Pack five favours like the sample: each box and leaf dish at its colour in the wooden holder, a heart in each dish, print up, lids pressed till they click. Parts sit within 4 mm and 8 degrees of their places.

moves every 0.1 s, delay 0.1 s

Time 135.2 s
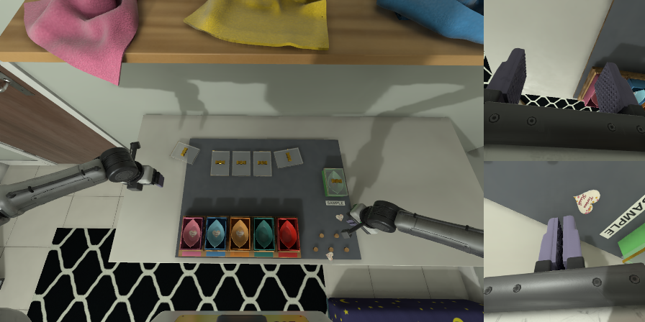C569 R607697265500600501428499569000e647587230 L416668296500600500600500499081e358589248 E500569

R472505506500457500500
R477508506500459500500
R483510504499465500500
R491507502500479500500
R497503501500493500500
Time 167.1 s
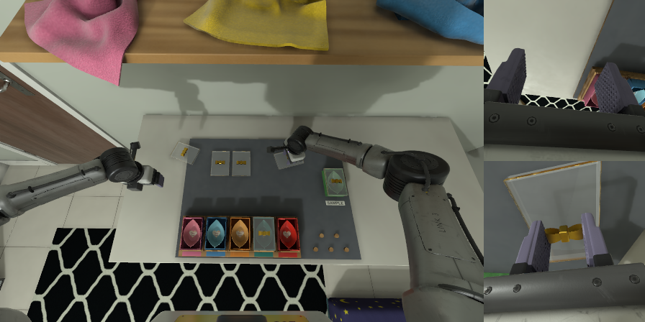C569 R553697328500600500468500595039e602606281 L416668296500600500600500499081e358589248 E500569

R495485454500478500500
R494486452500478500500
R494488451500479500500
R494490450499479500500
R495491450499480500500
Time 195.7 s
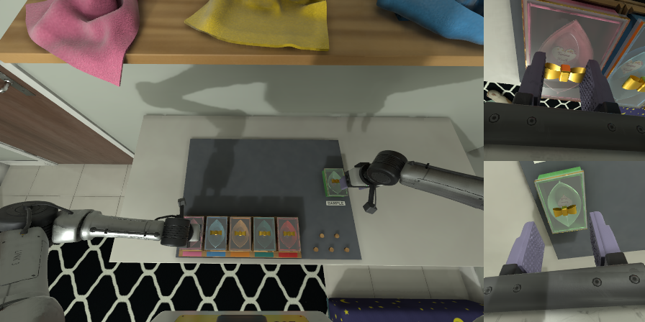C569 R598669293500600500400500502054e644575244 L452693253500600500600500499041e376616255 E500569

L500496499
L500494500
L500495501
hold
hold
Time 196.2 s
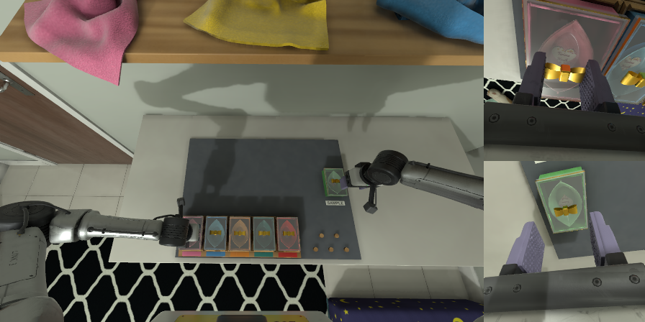C569 R598668293500600500400500502054e644575244 L451691253500600499600500499041e375615255 E500569

hold
L500504500
L499507500500500500513
hold
hold
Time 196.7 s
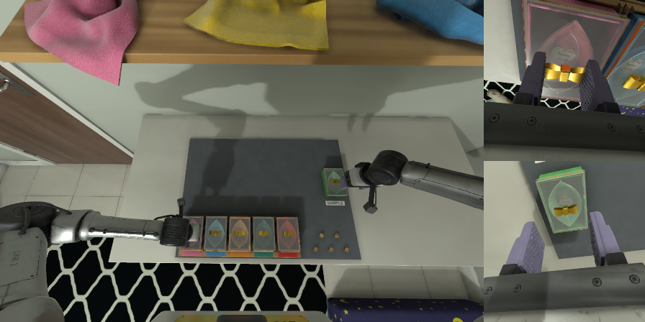C569 R598668293500600500400500502054e644575244 L451692253500600499600500499041e375616255 E500569

hold
hold
hold
L500499500
L500490500e498494504
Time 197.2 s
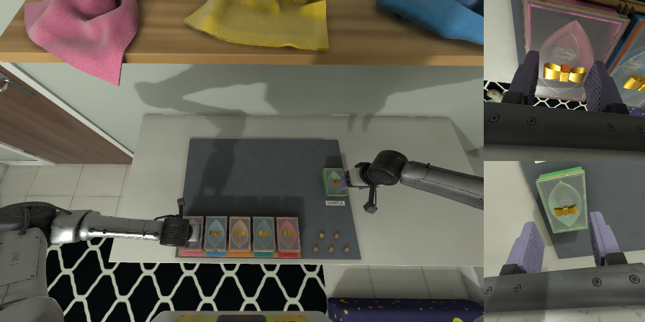C569 R598668293500600500400500502054e644575244 L451692253500600499600500499054e375616255 E500569

L498481503500500500526e494488505
L487479516
L476482528
L471483535
L470484536
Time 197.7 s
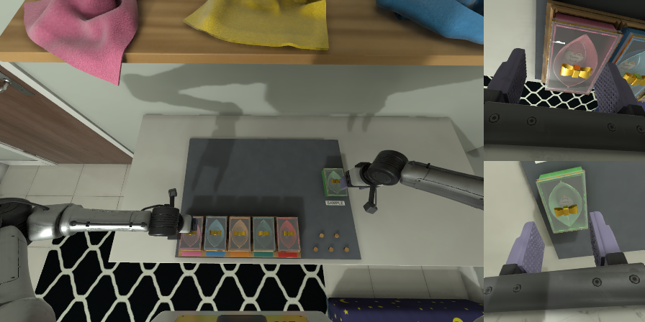C569 R598668293500600500400500502054e644575244 L443682263500600499600500499080e368604255 E500569

L471484535
L470484535501500500500
L470485536e488475495
L470485536
L471485536
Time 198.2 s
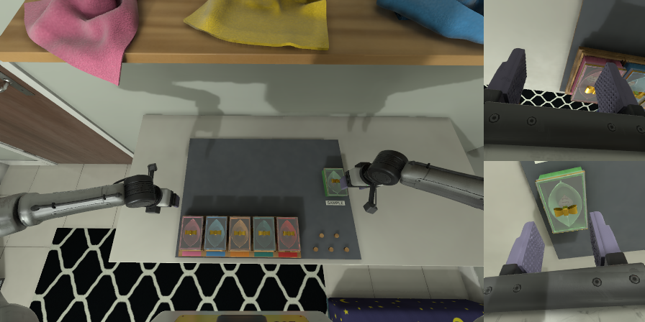C569 R598668293500600500400500502054e644575244 L428674281500600500600500499080e362593252 E500569

L472486534
L477489528
L483492520
L491496510
hold
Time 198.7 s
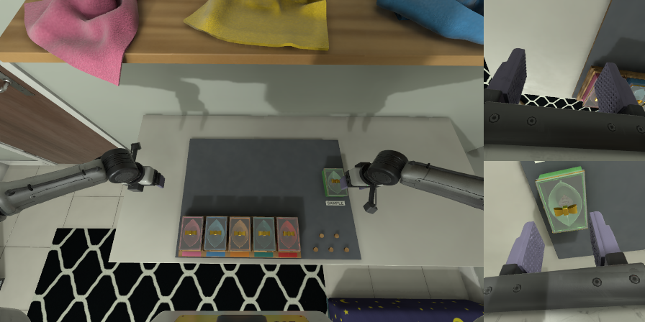C569 R598668293500600500400500502054e644575244 L416668296500600500600500499080e359586250 E500569

L500500500
hold
hold
hold
hold
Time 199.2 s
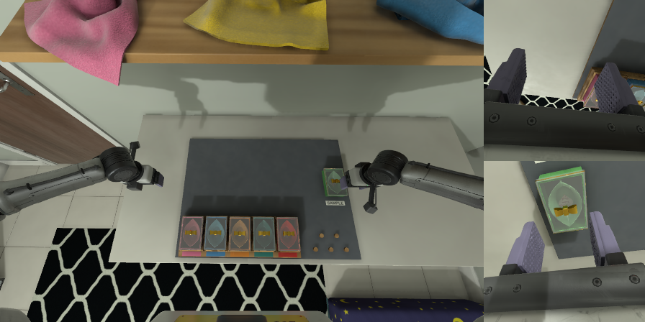C569 R598668293500600500400500502054e644575244 L416668296500600500600500499080e359586250 E500569

hold
hold
hold
hold
hold
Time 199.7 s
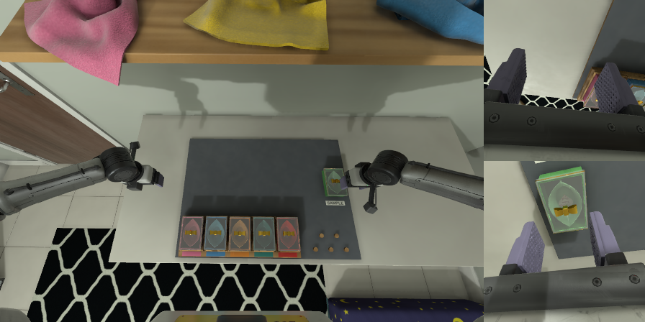C569 R598668293500600500400500502054e644575244 L416668296500600500600500499080e359586250 E500569

done
